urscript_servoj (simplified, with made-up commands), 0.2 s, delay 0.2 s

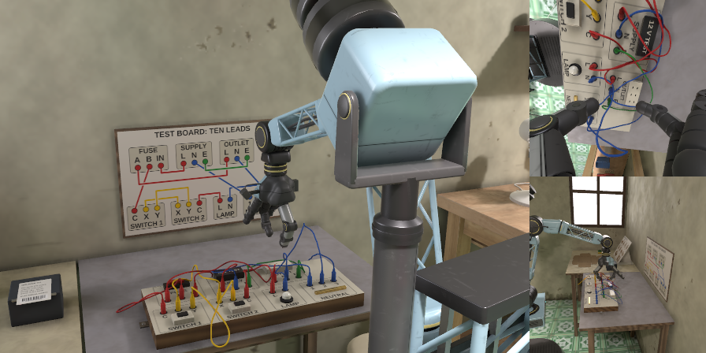R joints 11 8 5 101 -2 71 0, 618 -69 982, -1 -1 -100, 100 -9 -1, 60, tips 0 -43 166, 30 125 157, 0 40 169, -30 125 157. Torso joints 239. Camera -469 645 1519, 82 -51 -27, -53 -85 0
servoj([0.1888, 0.1430, 0.0813, 1.7587, -0.0264, 1.2462, -0.0064])
rq_move(155)
set_thumb([0.000, -0.043, 0.166])
set_index([0.030, 0.125, 0.157])
set_middle([0.000, 0.040, 0.169])
set_ring([-0.030, 0.125, 0.157])
set_torso([0.239])

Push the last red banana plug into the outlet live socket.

servoj([0.1627, 0.2335, 0.0916, 1.4989, -0.0268, 1.4185, 0.0242])
rq_move(156)
set_thumb([0.000, -0.042, 0.166])
